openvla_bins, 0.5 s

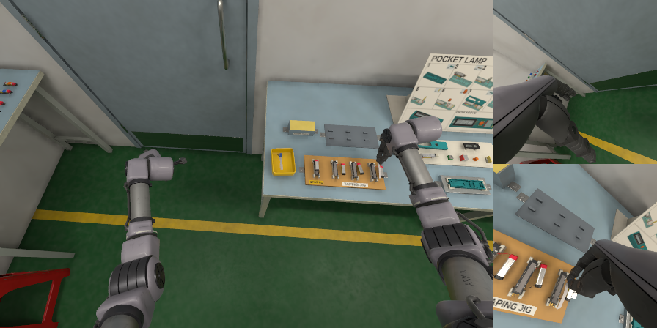R 509 -16 833, -2 76 65, 27 -62 74, 0, tips 14 41 124, 21 49 125, 5 44 66, -12 41 58, -27 38 54. L -356 13 886, -20 44 88, 60 76 -24, 96, tips 15 12 123, 26 -105 124, 5 -106 125, -16 -106 122, -40 -102 103. Base. Camera 1644, 0 -42 -91

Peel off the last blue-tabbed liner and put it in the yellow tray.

64 115 116 137 121 133 0 128 128 128 128 128 128 128 129 126 128 129 127 128 129 127 128 128 128 128 128 128 255 128 128 128 128 128 128 128 128 128 128 128 128 128 128 128 128 128 128
